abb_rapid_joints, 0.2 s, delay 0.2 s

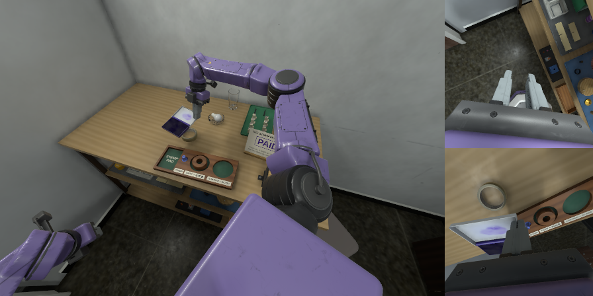R joints 114 62 59 72 85 101 59, 554 -435 184, -1 23 -97, -100 -7 -1, 1. L joints 101 46 65 122 44 73 51, 484 119 91, 40 -9 -91, -23 -97 0, 28. Torso joints 722. Base. Head -51 50. Camera 99 -60 653, 40 -49 -77, -78 -63 0
T_ROB_R: MoveAbsJ [114.5,61.9,59.1,71.9,85.2,101.5,59.5], vmax, fine, tool0;
T_ROB_R: g_MoveTo 0.7;
T_ROB_L: MoveAbsJ [101.5,45.9,64.8,122.1,43.6,72.8,50.7], vmax, fine, tool0;
T_ROB_L: g_MoveTo 28.0;
Set_torso [722.0];
Set_base [0.0,0.0,0.0];
Set_head [-50.9,50.5];

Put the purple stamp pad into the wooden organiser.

T_ROB_R: MoveAbsJ [111.2,49.7,57.9,65.8,84.8,101.3,32.8], vmax, fine, tool0;
T_ROB_R: g_MoveTo 0.0;
T_ROB_L: MoveAbsJ [101.5,46.0,64.8,122.1,43.6,72.7,50.7], vmax, fine, tool0;
